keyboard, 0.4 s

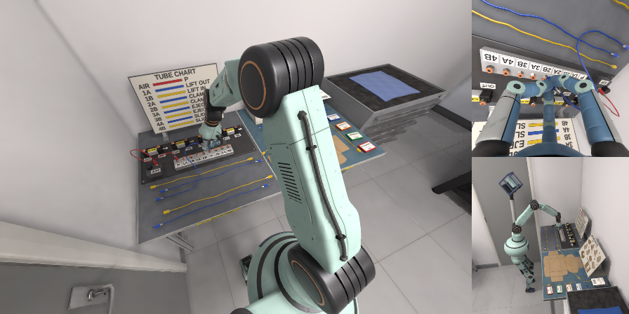R -133 569 486, -24 97 -5, -95 -24 -18, 0, tips 0 -4 140, 10 2 144, -10 2 144. Base. Head -20 53. Camera 709, 0 80 60, 100 0 0

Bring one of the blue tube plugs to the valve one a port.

> a94 f13 w6 k4 e4 j23 z32
